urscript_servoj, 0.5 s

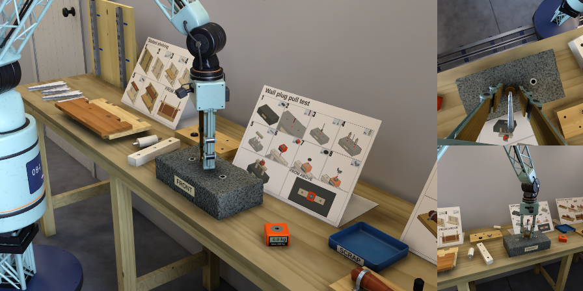R joints 18 36 103 0 41 146, 752 -238 109, 0 0 -100, -27 96 0, 44. Torso joints 45. Base. Camera 877 -1684 766, -6 92 -39, 100 7 1
servoj([0.3199, 0.6252, 1.8015, 0.0066, 0.7140, 2.5427])
rq_move(191)
set_torso([0.045])
set_base([0.000, 0.000, 0.0000])

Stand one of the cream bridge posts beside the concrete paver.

servoj([0.3204, 0.5458, 1.7444, 0.0059, 0.8512, 2.5431])
set_base([0.000, 0.000, 0.0002])
